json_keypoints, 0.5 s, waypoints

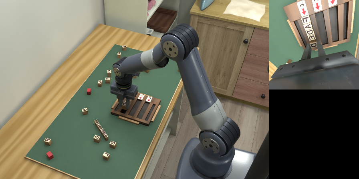R 480 -167 64, 0 -1 -100, -100 7 0, 23. Base. Camera 141 713 1079, 22 -68 -70, -95 -32 1
{"arm": {"points": [479.4, -166.5, 184.3, 500.9, -168.9, 64.3, 458.3, -165.9, 64.2]}, "base": [0.0, 0.0, 0.000]}

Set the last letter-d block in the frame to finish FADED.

{"arm": {"points": [480.0, -168.4, 168.3, 495.1, -170.3, 48.3, 465.5, -168.2, 48.2]}, "base": [0.1, 0.6, 0.000]}
